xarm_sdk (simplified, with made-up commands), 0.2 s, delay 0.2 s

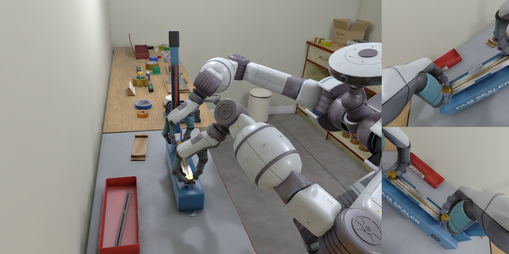R 787 -138 108, -1 1 -100, 99 17 -1, 16, tips 21 42 152, 34 76 154, 9 81 153. L 790 93 107, 0 0 -100, -100 -1 0, 16, tips 23 -41 153, 34 -78 154, 9 -77 153. Base. Camera 967 920 708, -18 -88 -45, -98 19 3
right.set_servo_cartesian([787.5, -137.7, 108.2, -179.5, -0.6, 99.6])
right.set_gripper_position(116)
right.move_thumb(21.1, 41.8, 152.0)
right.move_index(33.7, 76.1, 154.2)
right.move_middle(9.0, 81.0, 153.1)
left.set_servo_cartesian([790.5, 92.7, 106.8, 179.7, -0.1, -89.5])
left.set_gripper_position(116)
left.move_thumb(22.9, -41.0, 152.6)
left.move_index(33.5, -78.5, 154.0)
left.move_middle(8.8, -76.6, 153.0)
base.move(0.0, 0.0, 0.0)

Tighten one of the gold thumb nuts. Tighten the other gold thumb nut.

right.set_servo_cartesian([788.0, -137.4, 108.7, -179.3, -0.3, 56.5])
right.set_gripper_position(0)
right.move_thumb(23.5, 63.5, 145.0)
right.move_index(32.1, 64.5, 149.9)
right.move_middle(8.6, 69.9, 149.4)
left.set_servo_cartesian([791.5, 94.2, 108.2, 180.4, -0.7, -130.9])
left.set_gripper_position(0)
left.move_thumb(23.9, -64.0, 144.6)
left.move_index(31.9, -65.5, 150.4)
left.move_middle(8.7, -69.2, 149.9)
base.move(0.0, 0.2, 0.0)
